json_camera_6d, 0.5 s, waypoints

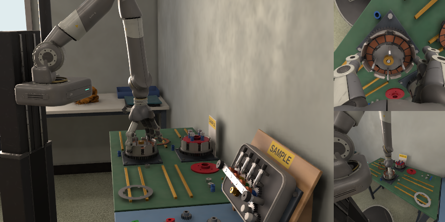R -112 140 1759, 1 97 23, 59 -19 79, 135, tips 0 -82 176, 30 95 176, 0 76 178, -30 98 175. Base. Camera 594, -1 -98 -22
{"arm": {"position": [-0.112, 0.140, 1.759], "rotation": [-0.809, -0.131, 0.573, 0.588, -0.191, 0.786], "gripper": 0.135, "thumb": [0.000, -0.082, 0.176], "index": [0.030, 0.095, 0.176], "middle": [0.000, 0.076, 0.178], "ring": [-0.030, 0.098, 0.175]}, "base": [0.000, 0.000, 0.000]}

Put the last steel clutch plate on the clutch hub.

{"arm": {"position": [-0.112, 0.140, 1.759], "rotation": [-0.809, -0.131, 0.573, 0.588, -0.191, 0.786], "gripper": 0.148, "thumb": [0.000, -0.087, 0.176], "index": [0.030, 0.115, 0.165], "middle": [0.000, 0.085, 0.178], "ring": [-0.030, 0.120, 0.161]}, "base": [0.000, 0.000, 0.000]}
